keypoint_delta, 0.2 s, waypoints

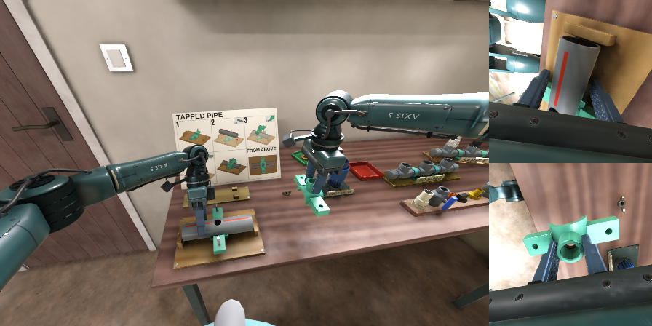R 188 326 362, 0 100 -1, -17 1 98, 33. L -122 450 314, 10 83 -55, -14 56 82, 60. Base. Camera 502, 0 58 82, 100 0 0

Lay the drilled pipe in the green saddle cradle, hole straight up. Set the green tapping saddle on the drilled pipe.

R493500499494500532506500468 L494471516500501502500502501 B500500500
